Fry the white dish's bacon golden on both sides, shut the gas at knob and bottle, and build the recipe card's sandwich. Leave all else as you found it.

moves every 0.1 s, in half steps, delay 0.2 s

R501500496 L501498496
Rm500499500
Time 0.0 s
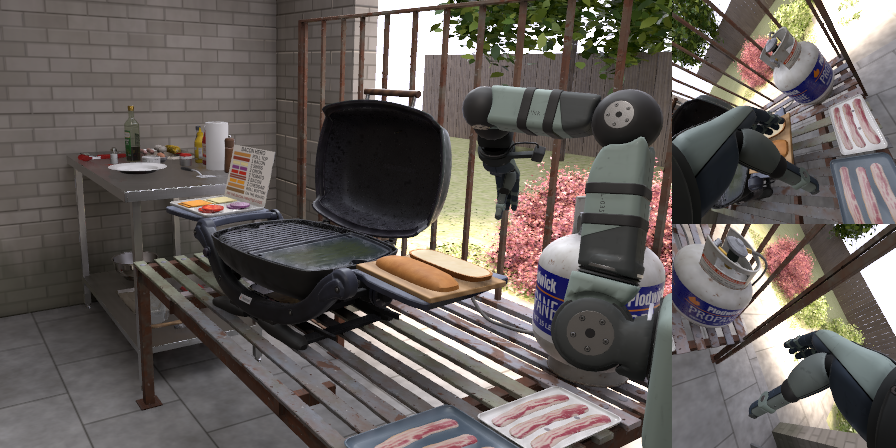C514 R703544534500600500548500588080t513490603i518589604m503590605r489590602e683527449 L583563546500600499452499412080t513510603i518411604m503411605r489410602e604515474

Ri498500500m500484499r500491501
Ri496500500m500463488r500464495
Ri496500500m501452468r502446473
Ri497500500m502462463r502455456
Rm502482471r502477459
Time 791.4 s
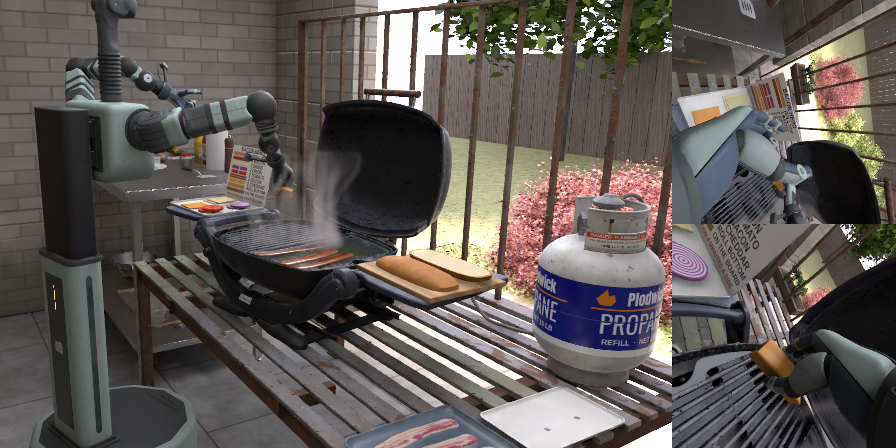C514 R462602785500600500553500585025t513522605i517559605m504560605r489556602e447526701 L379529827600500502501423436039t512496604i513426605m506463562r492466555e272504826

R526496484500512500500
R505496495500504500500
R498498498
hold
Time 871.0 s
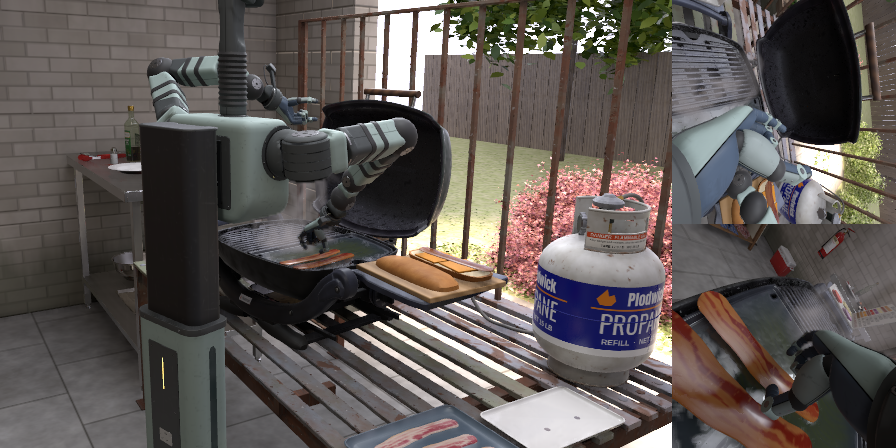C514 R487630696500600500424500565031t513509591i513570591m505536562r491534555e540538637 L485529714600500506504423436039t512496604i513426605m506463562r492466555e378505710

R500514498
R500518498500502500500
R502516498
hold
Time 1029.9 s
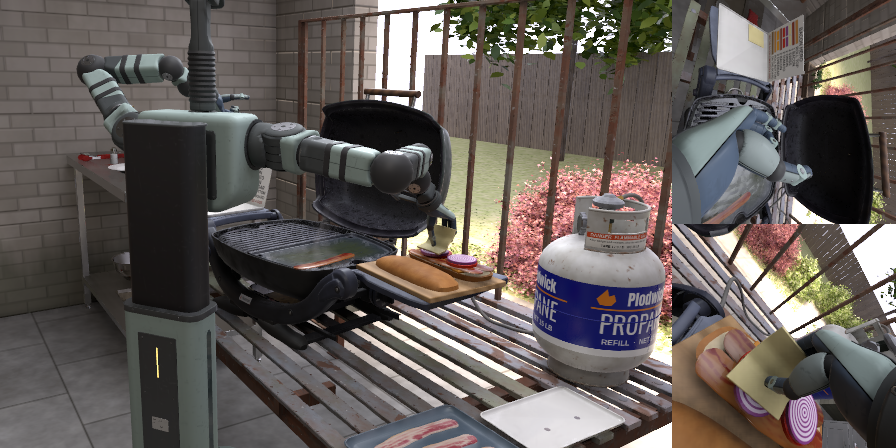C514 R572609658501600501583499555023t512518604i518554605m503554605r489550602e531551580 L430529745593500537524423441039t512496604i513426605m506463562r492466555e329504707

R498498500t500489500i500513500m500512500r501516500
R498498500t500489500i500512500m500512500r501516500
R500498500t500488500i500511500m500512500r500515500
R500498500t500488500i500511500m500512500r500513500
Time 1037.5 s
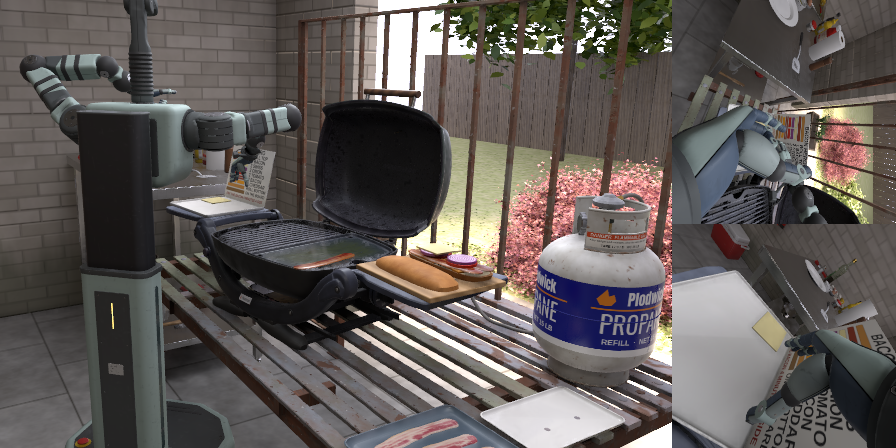C514 R406604841499600502436498577080t513484600i517591603m503595602r489596599e455537767 L350529821586500551533423445039t512496604i513426605m506463562r492466555e255504768

B521531509
B517524507
B512517505
B507510503
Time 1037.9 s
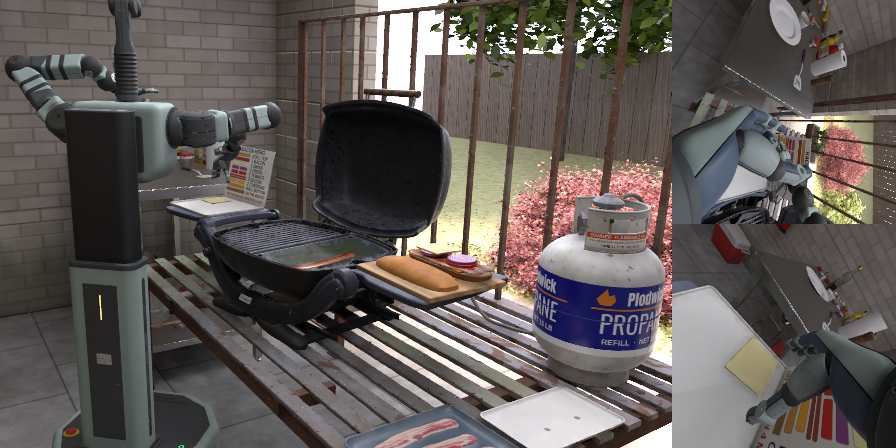C514 R387604857499600502434498575080t513484600i517591603m503595602r489596599e442537782 L332529835584500554534423446039t512496604i513426605m506463562r492466555e242504778

hold
hold
B500500500
hold
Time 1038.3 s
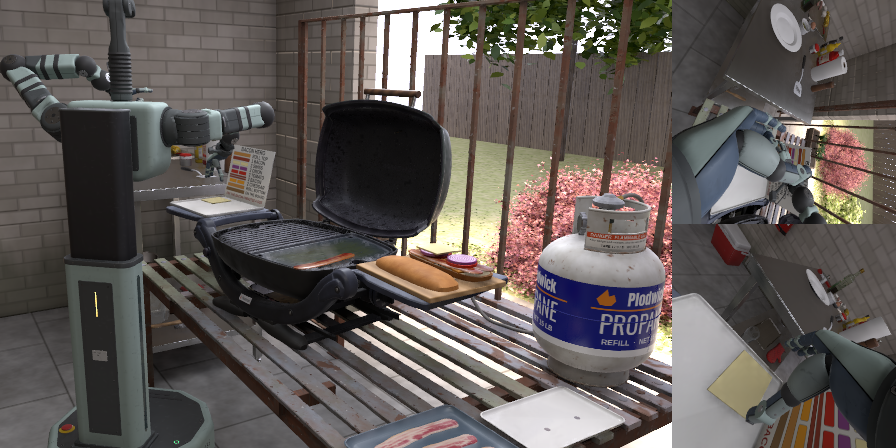C514 R385603859499600502433498574080t513484600i517591603m503595602r489596599e439537785 L330529837584500555535423446039t512496604i513426605m506463562r492466555e239504779

hold
hold
hold
hold
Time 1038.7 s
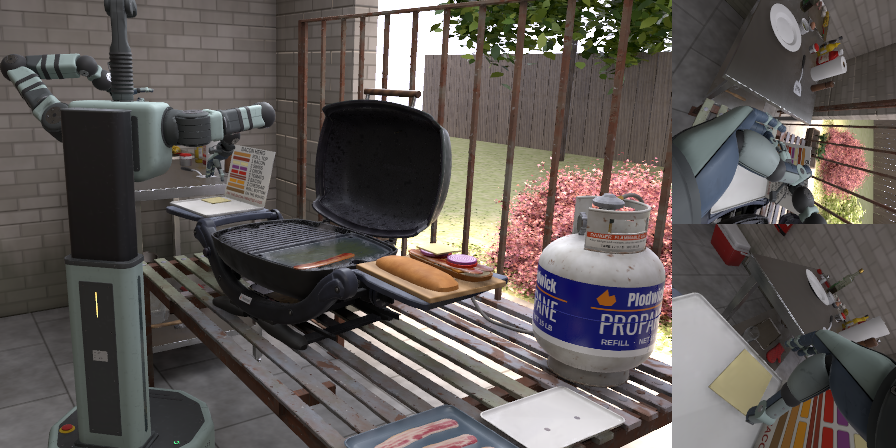C514 R384604859499600502433498574080t513484600i517591603m503595602r489596599e439537785 L330529837584500555535423446039t512496604i513426605m506463562r492466555e239504780

R499498496
hold
R500498498
hold
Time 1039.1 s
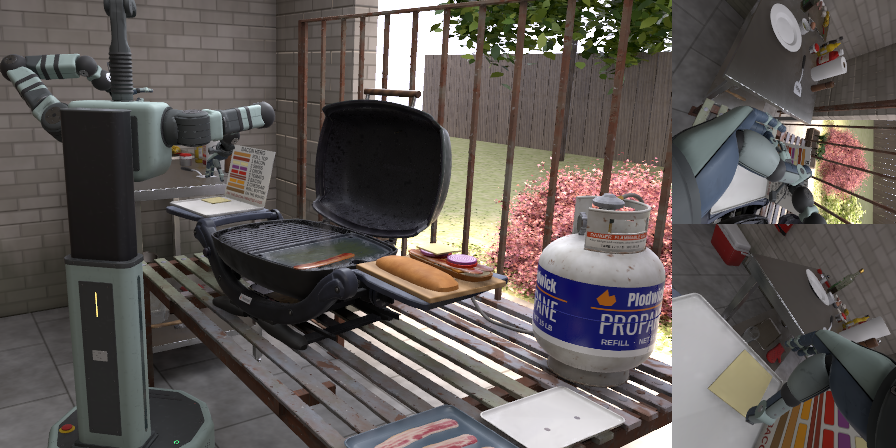C514 R384603859499600502433498574080t513484600i517591603m503595602r489596599e438537785 L330529837584500555535423446039t512496604i513426605m506463562r492466555e239504780

hold
R504524497497498496500t499502501i500501499m500498502r500497502
R506552499495498495500t499504501i500498500m501500500
R506570501493498495500t500512503i500494501m500497500
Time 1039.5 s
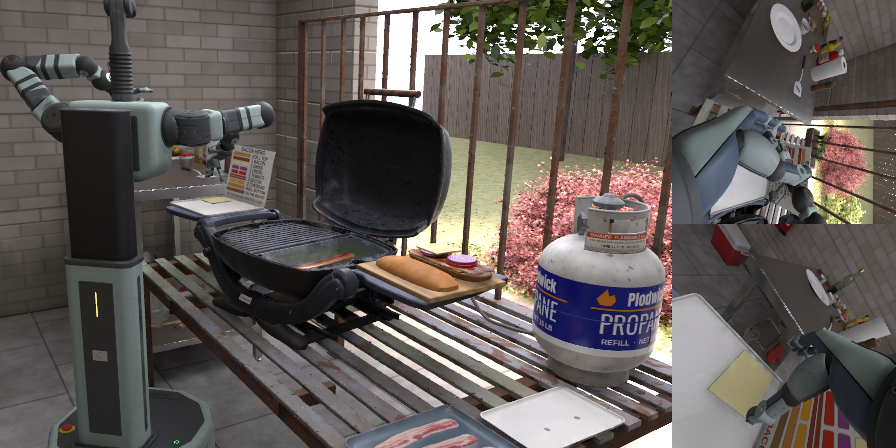C514 R385605859500600501433499574080t513484600i517591603m503595602r489596599e438538786 L330529837584500555535423446039t512496604i513426605m506463562r492466555e239504780

R504572501493496495500t500501501i500503499m500498501
R504556499
R502536498500500498500
R501516496
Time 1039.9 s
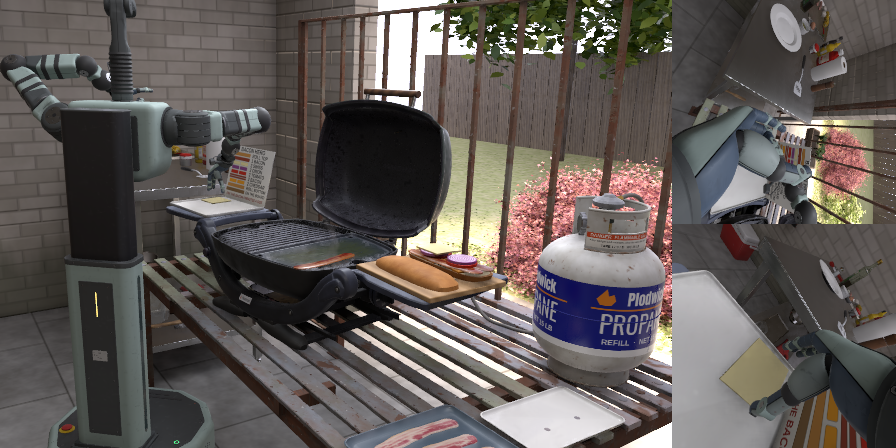C514 R386619859503600496431505573080t513490603i517587605m503593603r490593601e434544789 L330529837584500555535423446039t512496604i513426605m506463562r492466555e239504780

R499504496
hold
hold
hold
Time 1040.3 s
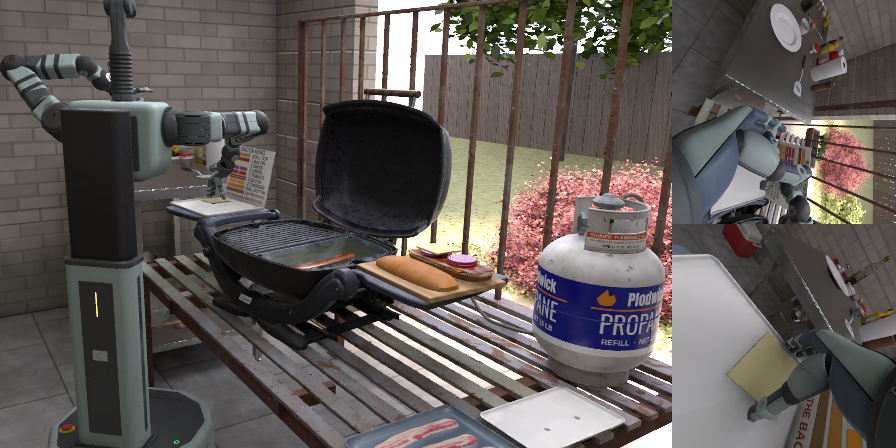C514 R386622859503600497432505573080t513486602i517592603m503593603r490593601e433545789 L330529836584500555535423446039t512496604i513426605m506463562r492466555e239504780

Rm501500501
hold
R501500496
hold
R501500496
R503500495m501500500
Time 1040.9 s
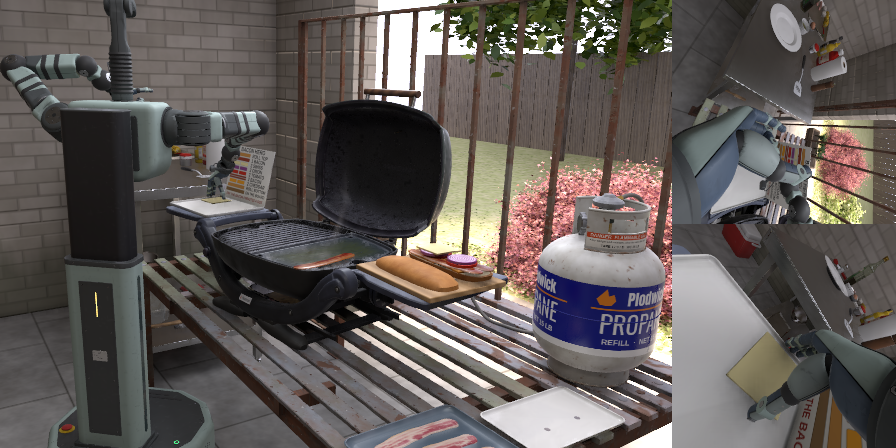C514 R386622859503600497432504573080t513487602i517592603m503593604r490593601e434545789 L330529837584500555535423446039t512496604i513426605m506463562r492466555e239504780

R505500493m501500500
R505500493
R505500493
R505500493
R507500491m500498501
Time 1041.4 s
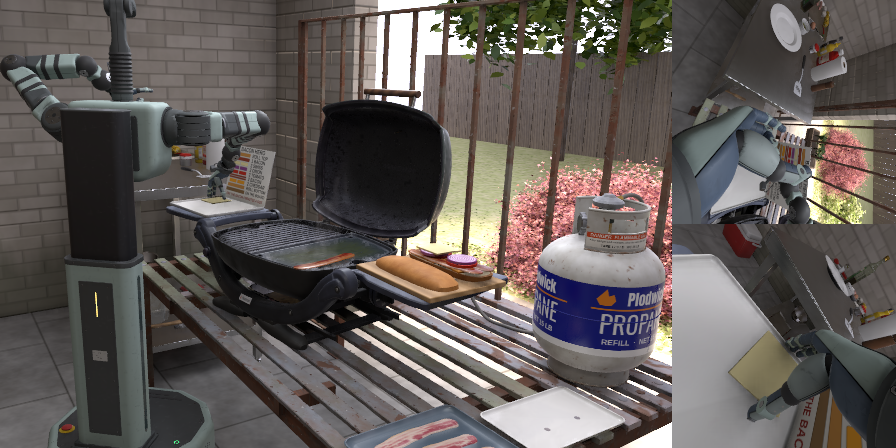C514 R386622859504600497432505573080t513487602i517592603m504594603r490593601e434545788 L330529837584500555535423446039t512496604i513426605m506463562r492466555e239504780

R506498489m499499500
R508496488
R510498488
R510500488
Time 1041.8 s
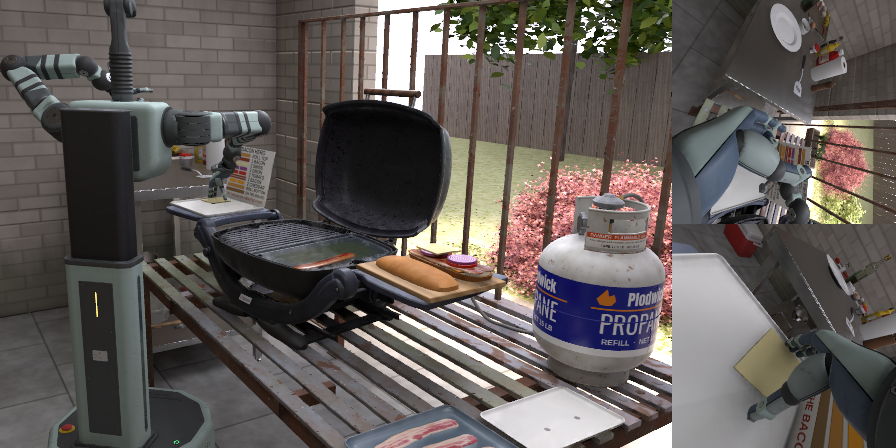C514 R388622857504600496432505573080t513486602i517592603m503592604r490593601e436544787 L330529837584500555535423446039t512496604i513426605m506463562r492466555e239504780

R510502488
hold
hold
hold
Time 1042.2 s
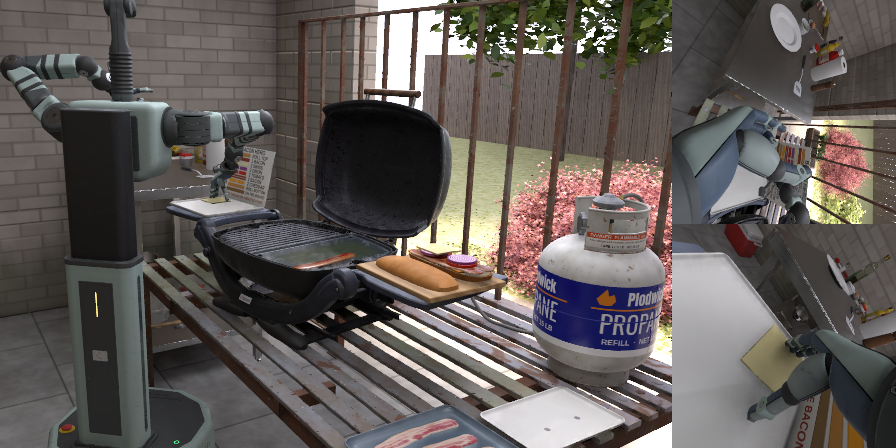C514 R390622855504600496432505573080t513486602i517592603m503592604r490593601e438544786 L330529837584500555535423446039t512496604i513426605m506463562r492466555e239504780

hold
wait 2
R500484498500504500500t500498498i500502498m500503498r500502498
R500470498500510500500t500497498i500503498m500504498r500503498
R498474498502520500500
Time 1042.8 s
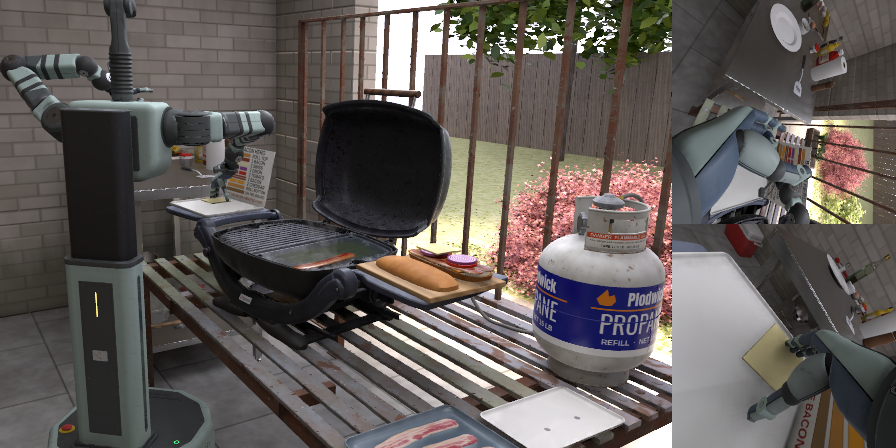C514 R390621855504600496432505574080t513486602i517592603m503593604r490593601e439544786 L330529837584500555535423446039t512496604i513426605m506463562r492466555e239504780

R494488499502530500500m500501499
R494496499502536500500
R494498501502538502500
R494498501502536502500
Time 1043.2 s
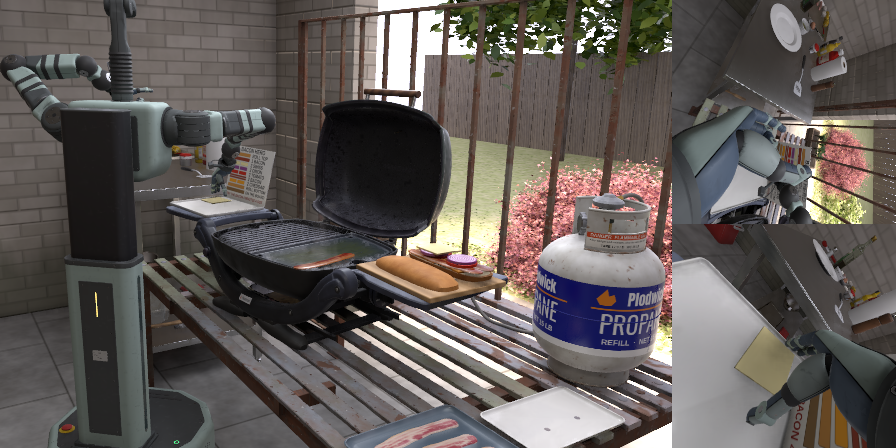C514 R389618855503600497449504586080t513484600i517592603m503596602r489596599e439542785 L330529837584500555535423446039t512496604i513426605m506463562r492466555e239504780

R494498499502536500500
R492498499502538500500
R494496499502538500500e482508515
R494498499502536500500
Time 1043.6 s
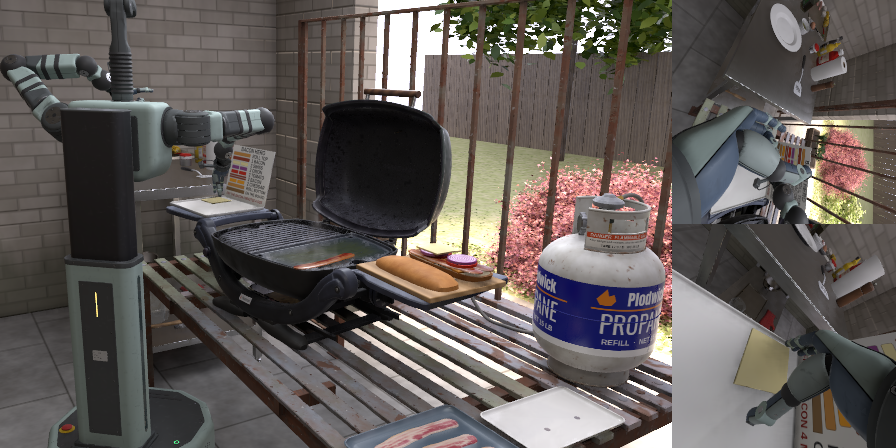C514 R387618856502600498475503597080t513484600i517592603m503595602r489596599e437542787 L330529837584500555535423446039t512496604i513426605m506463562r492466555e239504780

R494498501502536500500
R494498501502538500500
R494496499502538500500
R494496499502536500500
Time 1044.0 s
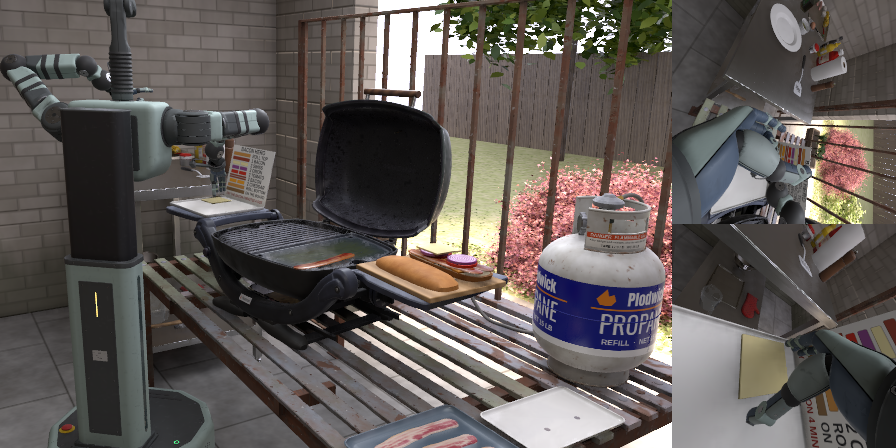C514 R386618857501600499503501600080t513484600i517592603m503595602r489596599e432543790 L330529837584500555535423446039t512496604i513426605m506463562r492466555e239504780

R494498499502536500500
R494498499502538502500
R494498499502538502500
R494498499502538500500
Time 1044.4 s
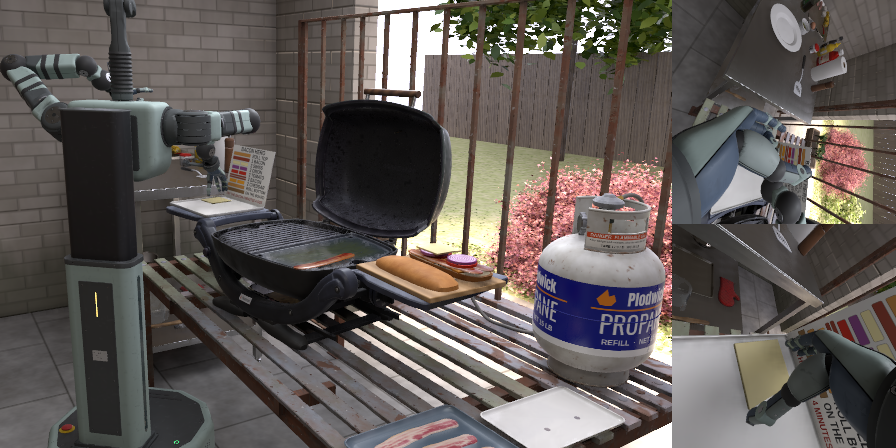C514 R385617857501600500531500595080t513484600i517592603m503595602r489596599e423544794 L330529837584500555535423446039t512496604i513426605m506463562r492466555e239504780

R494496501502538500500e439488520
R494496501502536500500e432474520
R496496501502536500500e433474513
R498502500502534500500
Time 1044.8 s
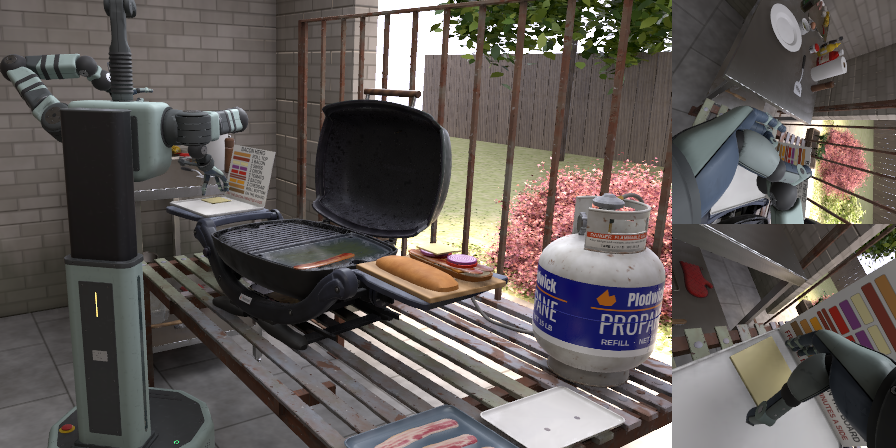C514 R383617858501600501559499581080t513484600i517593603m503595602r489596599e411541798 L330529837584500555535423446039t512496604i513426605m506463562r492466555e239504779

R503508504502528500500e446496507
R510516509500516500500e464496502
R514518512500506500500e480502501
R511512506
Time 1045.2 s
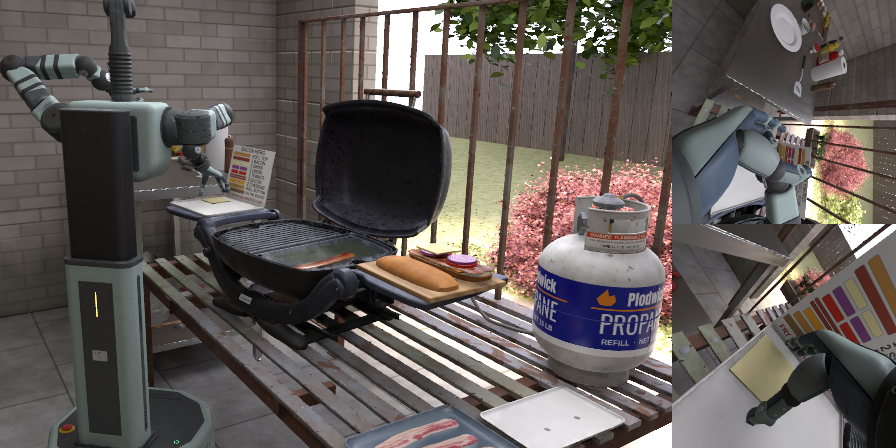C514 R383619859501600501572498570080t513484600i517593603m503595602r489596599e400539800 L329529837584500555535423446039t512496604i513426605m506463562r492466555e239504780

hold
R502500498
hold
hold
hold
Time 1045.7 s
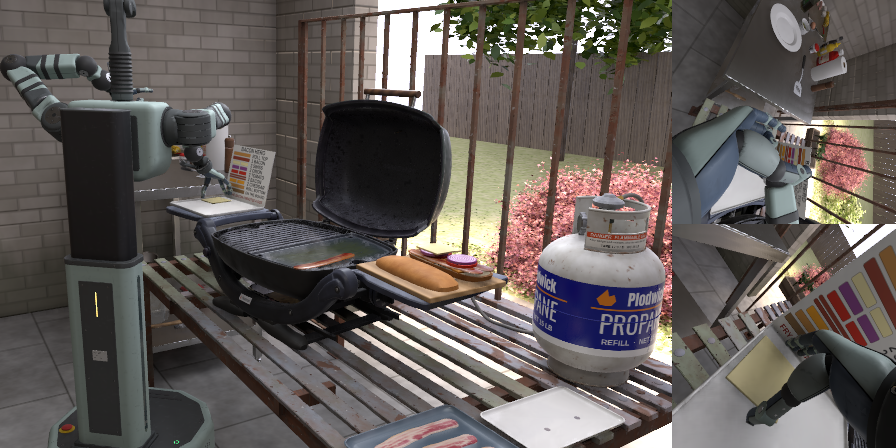C514 R385621860501600501572498569080t513484600i517593603m503595602r489596599e400540800 L330529837584500555535423446039t512496604i513426605m506463562r492466555e239504780

Ri500502498
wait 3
R504498497
R506498497
hold
hold
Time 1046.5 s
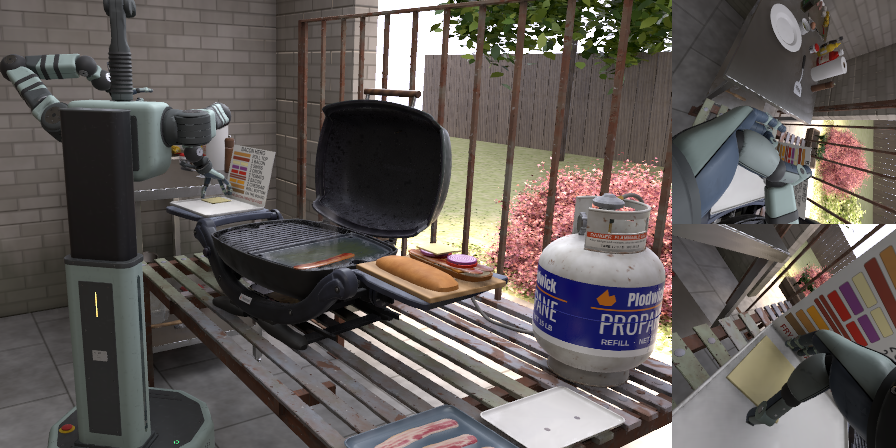C514 R385621860501600501572498569080t513484600i517592603m503595602r489596599e400540800 L329529837584500555535423446039t512496604i513426605m506463562r492466555e239504780

hold
R502506498
R504512499e492506501
R504514499e490502500
R504512497e490504502
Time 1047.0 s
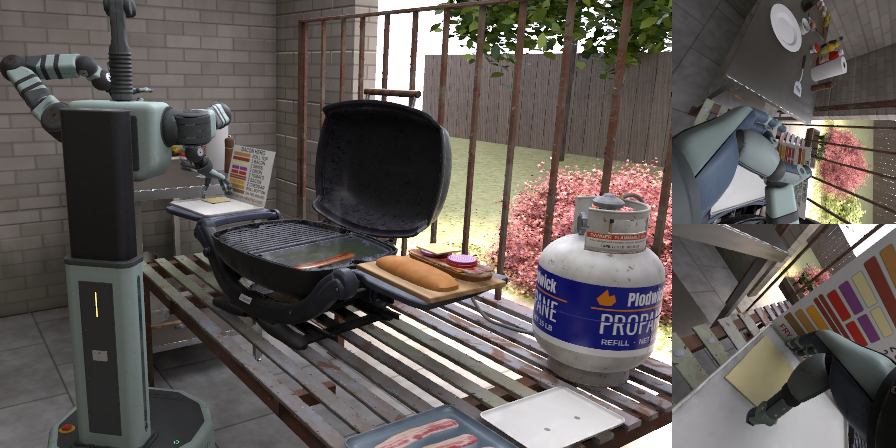C514 R385622860501600501572498570080t513484600i517592603m503595602r489596599e400540800 L329529837584500555535423446039t512496604i513426605m506463562r492466555e239504780

Re492502501
R502500498
hold
hold
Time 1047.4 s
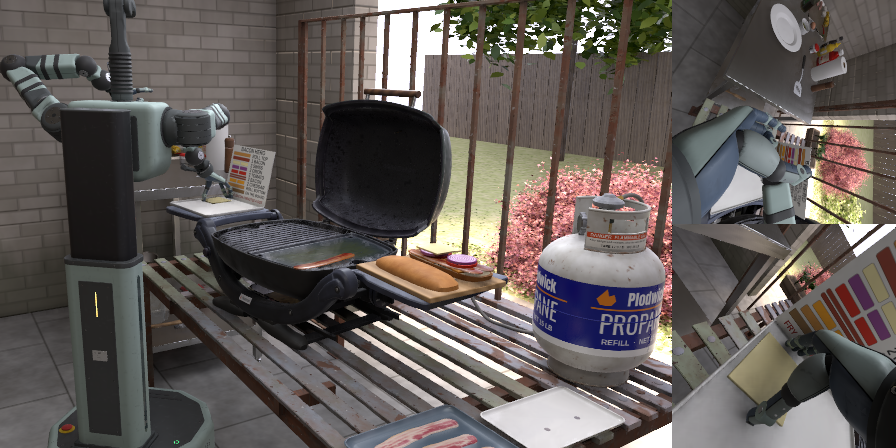C514 R386624861501600501572498569080t513484600i517592603m503595602r489596599e398540800 L329529837584500555535423446039t512496604i513426605m506463562r492466555e239504779

hold
R502500498
R502502498
R501504496
R501504496
R502504498
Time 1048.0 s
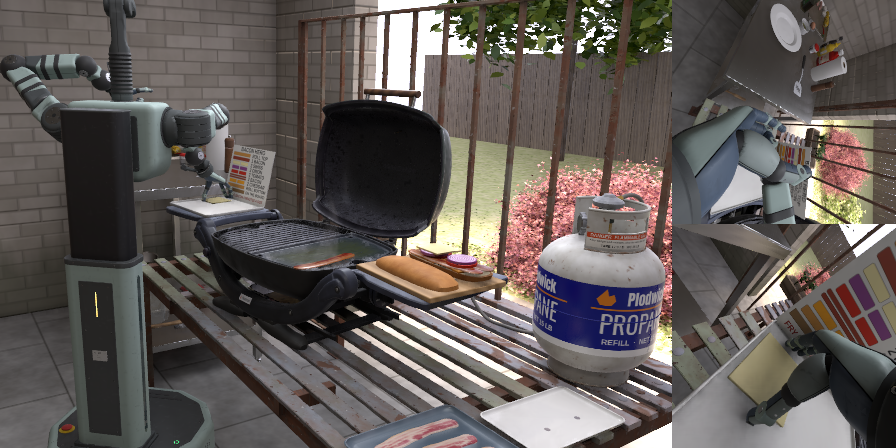C514 R386624861501600501572498569080t513484600i517592603m503595602r489596599e398540800 L329529837584500555535423446039t512496604i513426605m506463562r492466555e239504780

R502504498
R502498498i501504497
Ri501504497
Ri501504496
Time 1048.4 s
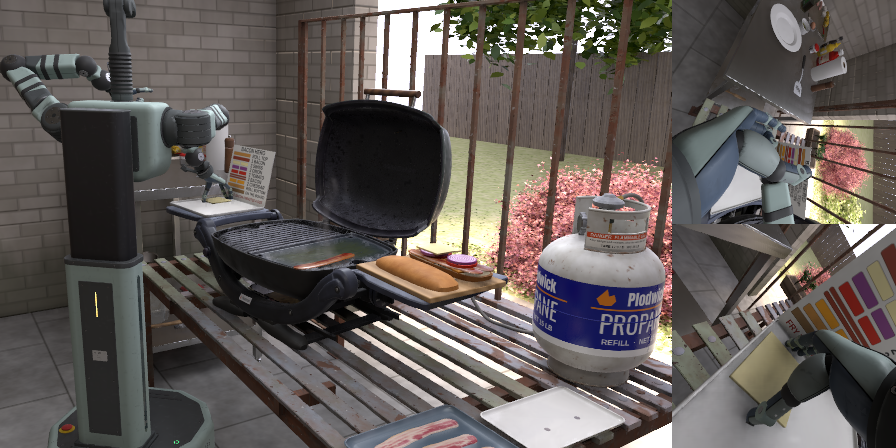C514 R385625861501600501572498569080t513483600i517592603m503596601r489596599e398541800 L329529837584500555535423446039t512496604i513426605m506463562r492466555e239504780

Ri500503497
Ri500501498
Ri500501500
Ri500502499m500501500
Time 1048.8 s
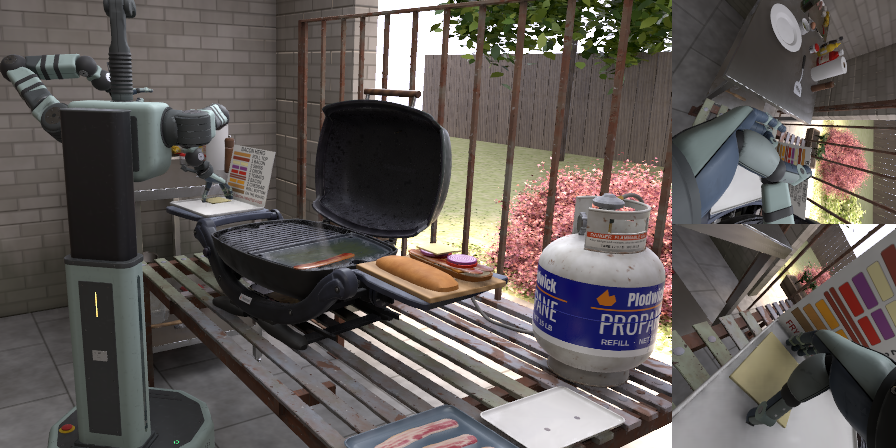C514 R385625861501600501572498570080t513483600i518595600m503596601r489596599e398541800 L330529837584500555535423446039t512496604i513426605m506463562r492466555e239504780

R502496498t500504502i500499501m500497502r500496502
R502494498t500507504i500495503m500494504r500493503
R501494496t500510504i500492504m500490503r500490503
R501494496t500511503i500489504m500489502r500489502
Rt500505502i500489503m500495501r500493501
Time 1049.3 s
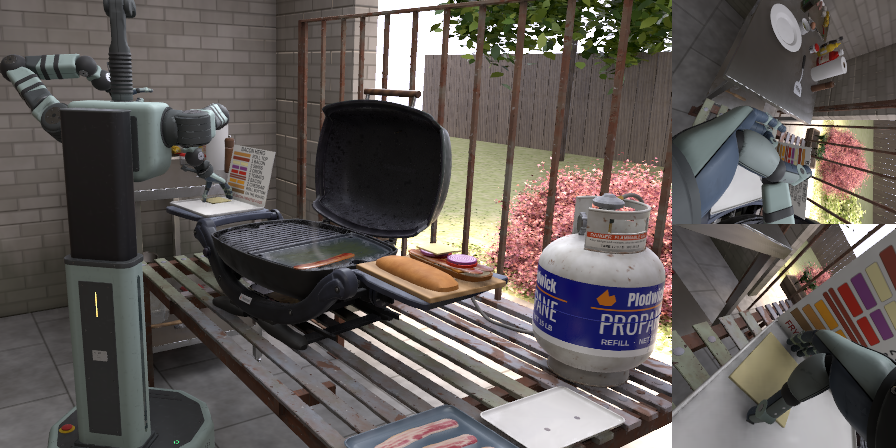C514 R385624861501600501572498569080t513488603i518592603m503591605r490590601e398540800 L329529837584500555535423446039t512496604i513426605m506463562r492466555e239504780

Rt500498500i500501500r500498500
Rt500502501m500498501
Rt500506501i500502499
Ri500499500
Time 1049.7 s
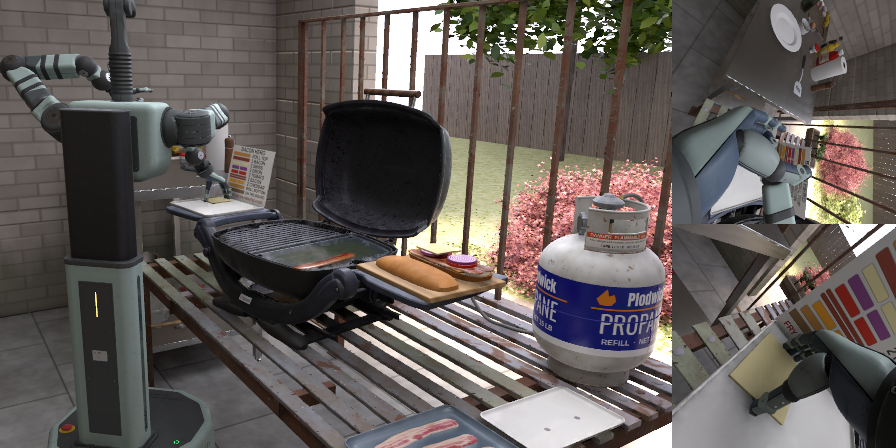C514 R385624861501600501572498569080t513490603i518587604m503587605r490584602e398540800 L329529837584500555535423446039t512496604i513426605m506463562r492466555e239504780

Rt500506502i500497501m500495500r500498500
Ri500497502m500493500r500497500
Rt500505502r500497500
Rt500508502i500495502m500492500r500496500
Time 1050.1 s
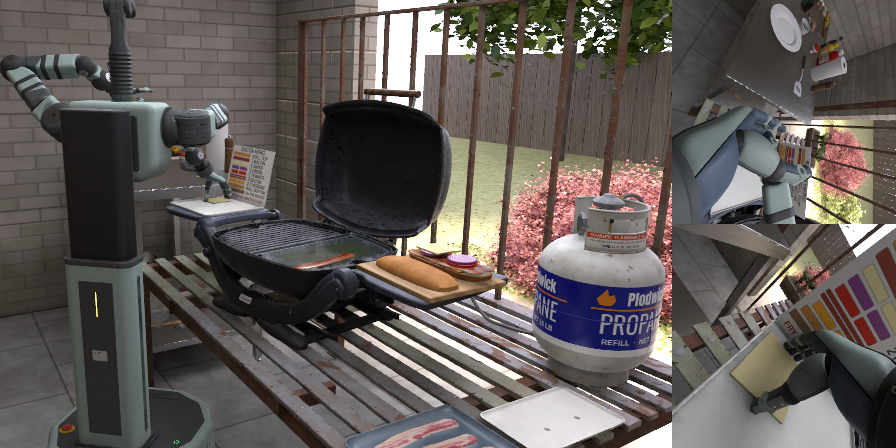C514 R385624861501600501572498569080t513493604i518588604m503587605r490583602e398540800 L329529837584500555535423446039t512496604i513426605m506463562r492466555e239504780

Ri500496501
hold
R502502498500500502500t499508502
Rt500508502
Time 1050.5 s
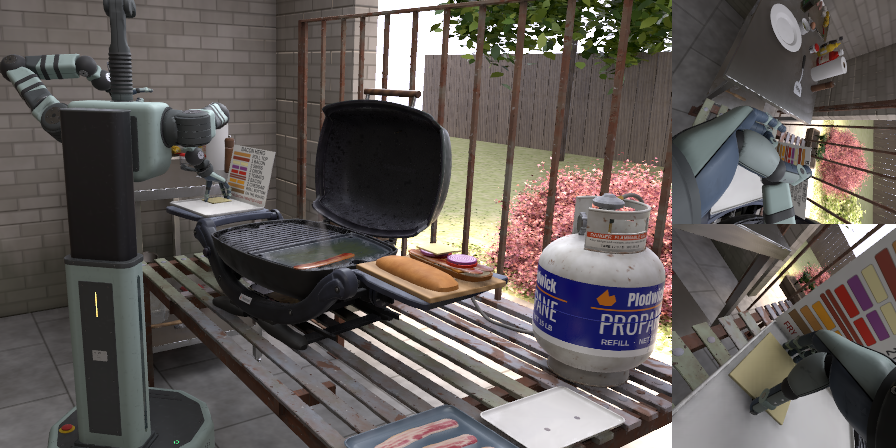C514 R385624861502600501572498569079t513493604i518585606m503584605r490579602e398540800 L329529837584500555535423446039t512496604i513426605m506463562r492466555e239504780

hold
hold
hold
hold
hold
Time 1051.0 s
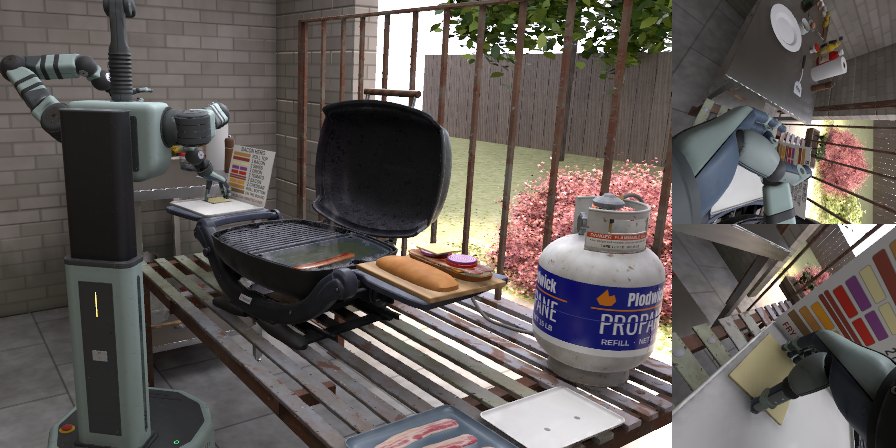C514 R385623861501600502572498569075t513494605i517582606m503582605r490579602e398539800 L329529837584500555535423446039t512496604i513426605m506463562r492466555e239504780

R502502498t500505501m500498500
R502500498t500502500m500499500
Rt500499500m500501500
R501500496i500502500r500501500
Rt500499500m500502500r500502500
R501500496t500499500i500503499m500502500
Rt500497499i500504498m500505500r500504500
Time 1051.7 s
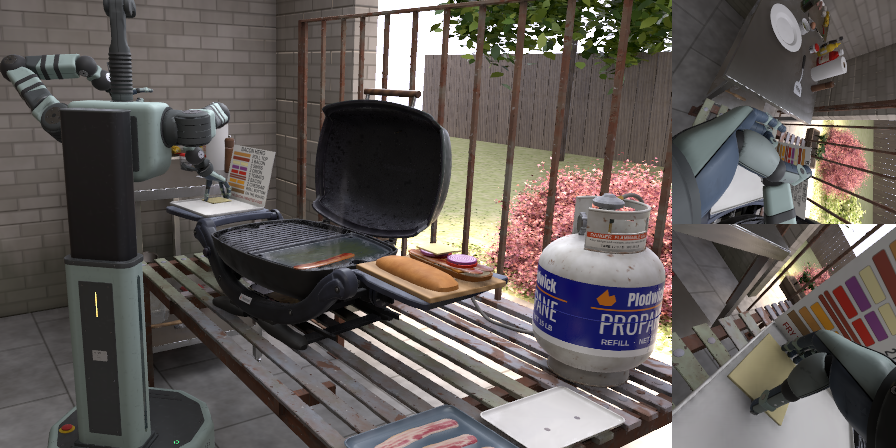C514 R385623861501600502572498569078t512493604i517584606m503582605r490580602e399539800 L330529837584500555535423446039t512496604i513426605m506463562r492466555e239504780

Rt500493497i500510496m500511499r500507500
Ri500511495m501513498r500511499
Ri500507497m501507498r500511498
Ri500502499
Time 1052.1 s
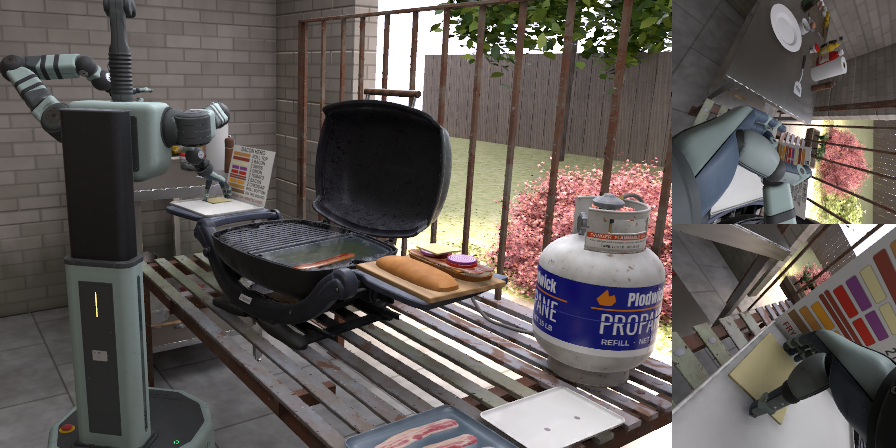C514 R385623861501600501572498569080t513488602i518592603m503592604r490587602e399539800 L329529837584500555535423446039t512496604i513426605m506463562r492466555e239504780

R502504498i500499501
R502508500500502498500
hold
R502500498500500500500i500499500
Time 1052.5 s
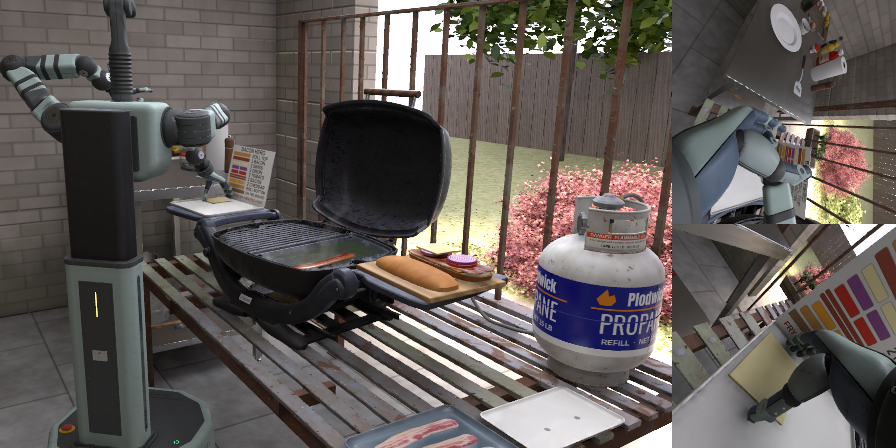C514 R386624861501600501572498569080t512486601i518594602m504594603r489594600e398540800 L330529837584500555535423446039t512496604i513426605m506463562r492466555e239504779

hold
hold
Rt500502501i500498501m500498501r500497501
R502498498t500505503i500494503m500495503r500494502
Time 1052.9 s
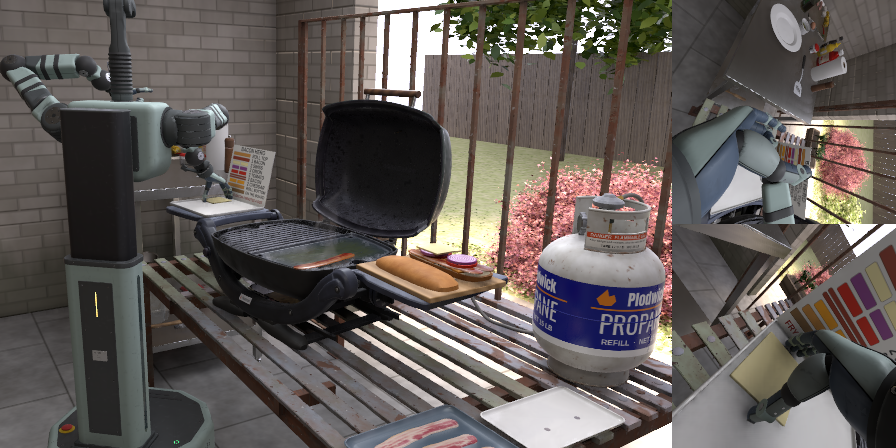C514 R386625861501600501572498569080t512485601i517593602m504594603r489594600e398540800 L330529837584500555535423446039t512496604i513426605m506463562r492466555e239504779

Rt500508503i500491503m500491502r500491502
Rt500506502i500497501m500494501r500495501
Rt500506502i500498501m500498501r500496500
Rt500513503i500494502m500497501r500496500
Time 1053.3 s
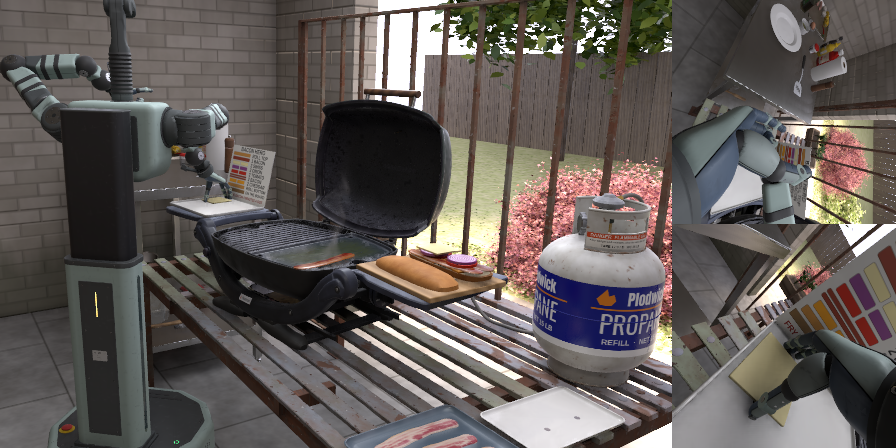C514 R386624861502600501572498569080t512490603i517586605m504588605r490587602e398540800 L329529837584500555535423446039t512496604i513426605m506463562r492466555e239504780

Rt500516503i500489503m500496501
Rm500495501
Rt500514503i500488503m500494501r500497500
R502500498m500494500
hold
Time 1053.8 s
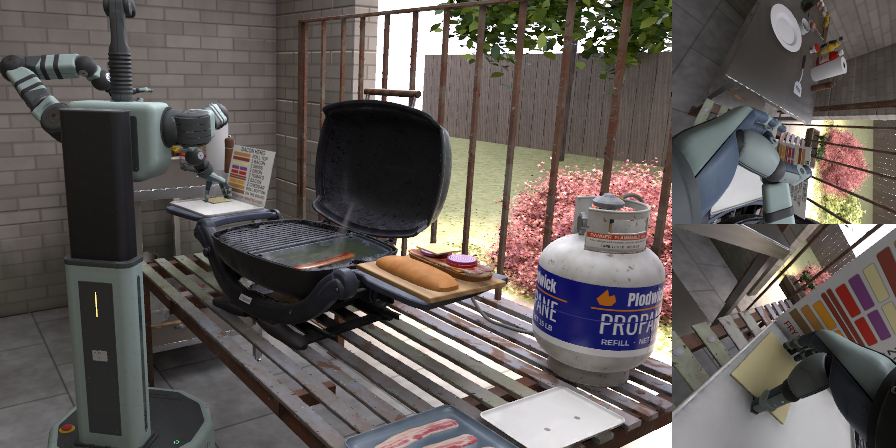C514 R385624861502600501572498569080t512493604i518587605m504587606r490584602e398540800 L329529837584500555535423446039t512496604i513426605m506463562r492466555e239504780

Rt500512503i500492502m500496500
Rt501507502i500496501m500499500
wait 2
Rt500504501i500498501m500499500
Rt500501500i500499500
Rt499500500i500501500m500501500r500501500
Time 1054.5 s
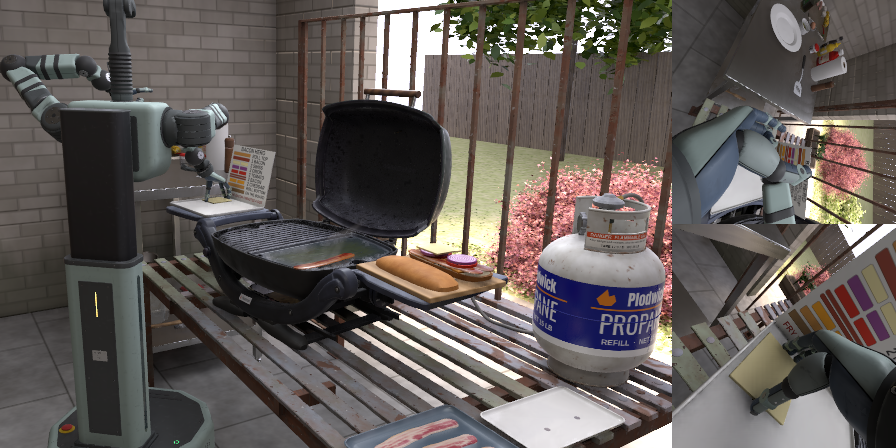C514 R386624861502600501572498569080t512492604i518585605m504586605r490581602e398540800 L330529837584500555535423446039t512496604i513426605m506463562r492466555e239504780

Rt500499500
Rm500501500r500502500
Rt500499500i500501500m500501500r500503500
Rt500495498i500504498m500505499r500507500
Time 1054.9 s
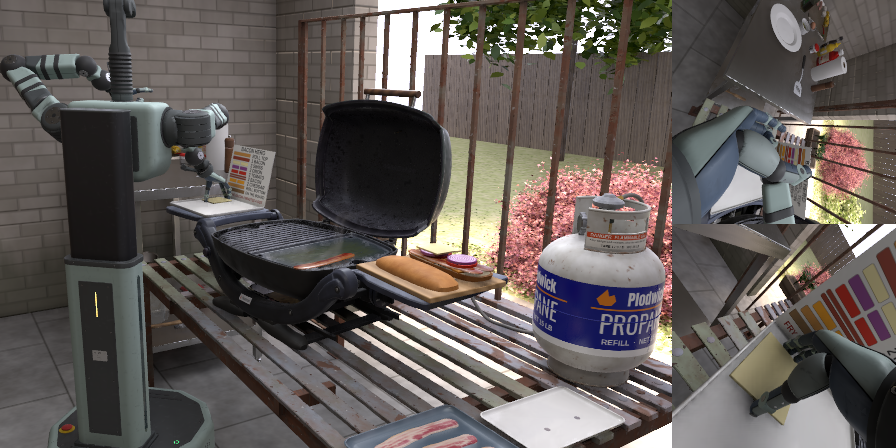C514 R385624861502600501572498569080t512491604i518588605m503588605r490583602e398540800 L329529837584500555535423446039t512496604i513426605m506463562r492466555e239504780

Ri500506497m500507498r500509499
Ri500507496m500505498r500513497
Ri500505497r500508498
Rt501499499i500503498r500503499
hold
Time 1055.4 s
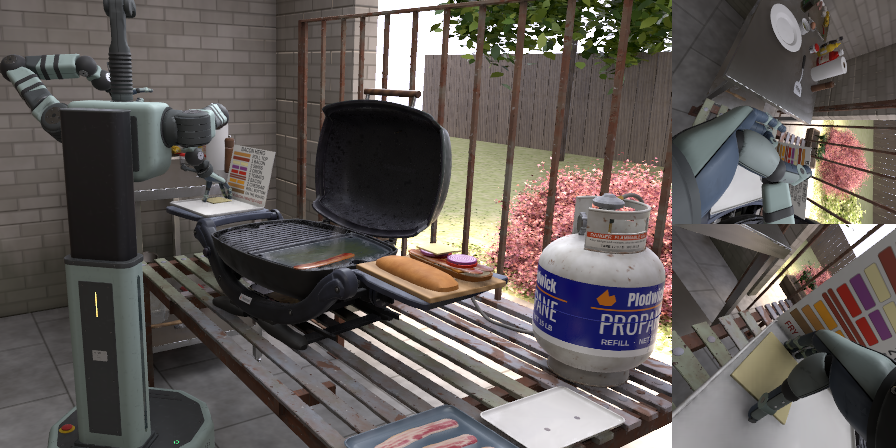C514 R385624861501600501572498569080t512486602i517591604m503594603r490594600e398540800 L330529837584500555535423446039t512496604i513426605m506463562r492466555e239504780

hold
hold
hold
hold
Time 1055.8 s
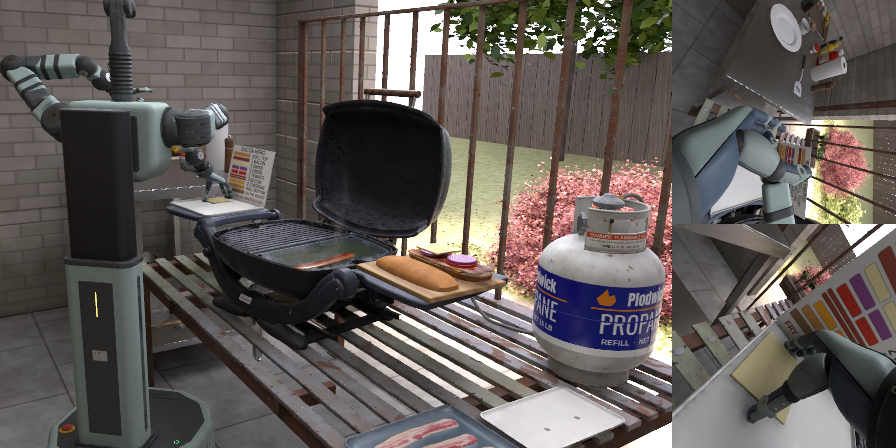C514 R385624861501600501572498569080t513486601i517590604m503594603r490595600e398540800 L329529837584500555535423446039t512496604i513426605m506463562r492466555e239504779

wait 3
R502500498
R502502498
R502504498
hold
Ri500504497
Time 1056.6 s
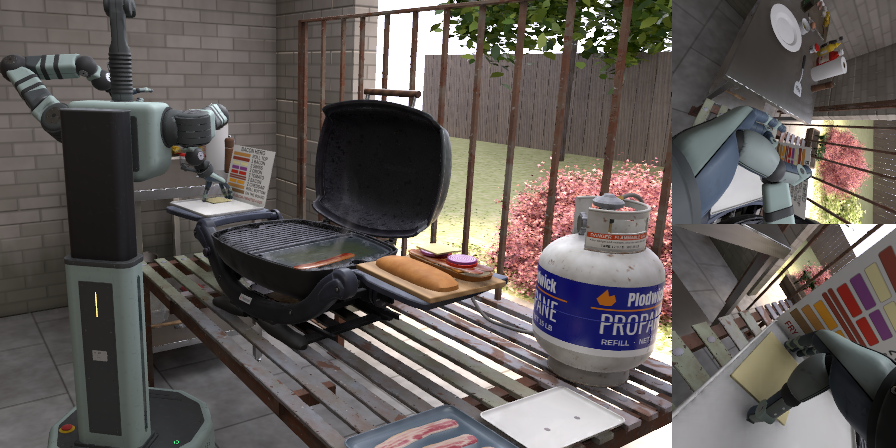C514 R386625861501600501572498569080t513485601i517590604m503594603r490594600e398541800 L329529837584500555535423446039t512496604i513426605m506463562r492466555e239504780

Ri501505497
Ri501505496
Ri501505496
Rt500503502i500494502m500497502r500496502
Rt500506503m500493502r500492502
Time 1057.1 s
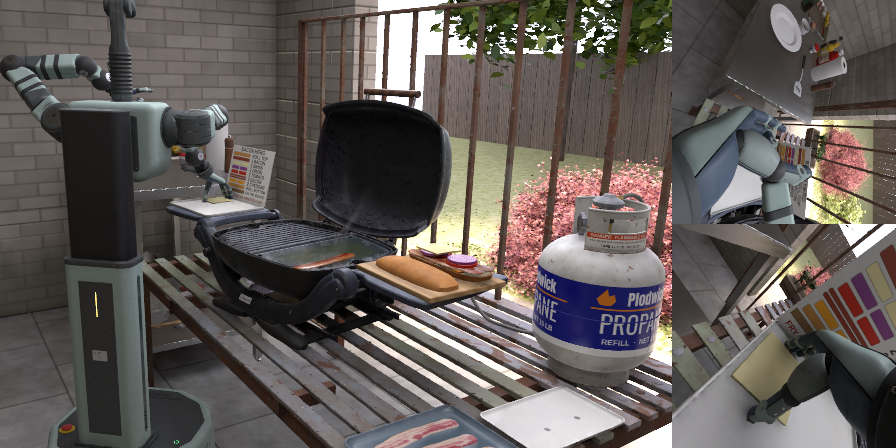C514 R386625861502600501572498569080t513485601i518593602m503594603r490594600e398541800 L329529837584500555535423446039t512496604i513426605m506463562r492466555e239504780

Rt500509503i500492504m500490502r500492502
R501502496t500506502i500495502m500489502r500495501
Rt500505502i500498501m500497502r500496500
Rt500498499i500498500m500497501r500496500
